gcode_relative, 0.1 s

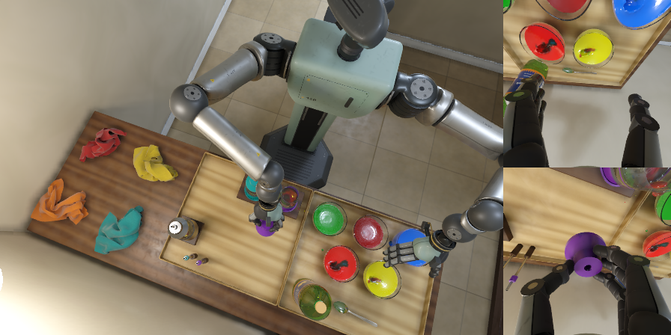R 573 -60 232, 33 13 -94, -33 94 1, 37, tips 0 -27 143, 23 18 144, 0 28 147, -23 15 146. L 552 422 283, 50 1 -87, -1 100 0, 126, tips 0 75 145, 23 -74 147, 0 -74 146, -23 -74 147. Base. Camera 652 -81 1232, -25 -10 -96, -33 94 -1

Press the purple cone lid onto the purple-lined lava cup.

T1 G91 G1 X-24.5 Y8.2 Z5.5 A0.0 B0.0 C0.0 S21.9
T2 G91 G1 X0.0 Y0.0 Z0.0 A0.0 B0.0 C0.0 S125.5
